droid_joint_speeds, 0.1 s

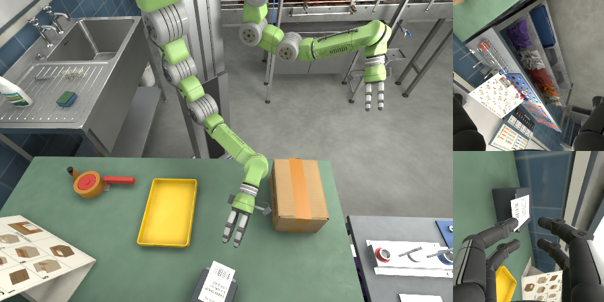R joints -2 2 33 53 -48 -73 102, 639 -385 139, 48 -81 -33, 17 -29 94, 26, tips 18 -21 147, 18 21 146, -18 21 147, -18 -21 146. L joints 27 -6 69 55 64 -110 -49, 612 333 251, 57 -24 -79, -28 84 -46, 126, tips 19 101 127, 18 -101 129, -18 -101 130, -18 100 130. Torso joints 827. Base. Camera 801 -485 897, -48 32 -82, 61 79 -5

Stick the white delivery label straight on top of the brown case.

[0.10, 0.23, -0.22, -0.24, -0.17, 0.22, 0.12, 0.79, 0.000, 0.000, 0.000, 0.000, 0.000, 0.000, 0.000, 0.000, 0.000, 0.000, 0.000, 0.000, 0.00, 0.00, 0.00, 0.00, 0.00, 0.00, 0.00, 0.00, 0.000, 0.000, 0.000, 0.000, 0.000, 0.000, 0.000, 0.000, 0.000, 0.000, 0.000, 0.000, 0.000, 0.000, 0.000, 0.00]
